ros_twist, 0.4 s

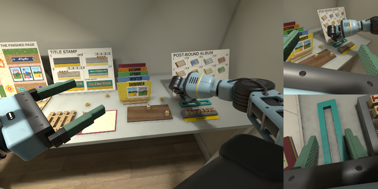R 509 -594 832, -26 -71 -66, -94 35 0, 51. L 419 -11 1160, 38 -92 -7, -92 -37 -9, 110. Base. Camera 187 -39 1327, 68 -35 -64, -46 -89 0

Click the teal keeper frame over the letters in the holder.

right_twist: {linear: {x: -0.001, y: -0.002, z: -0.033}, angular: {x: 0.00, y: 0.00, z: 0.00}}
right_gripper: {position: 0.051}
left_twist: {linear: {x: 0.000, y: 0.000, z: 0.000}, angular: {x: 0.00, y: 0.00, z: 0.00}}
left_gripper: {position: 0.110}
cmd_vel: {linear: {x: 0.000, y: 0.000}, angular: {z: 0.000}}
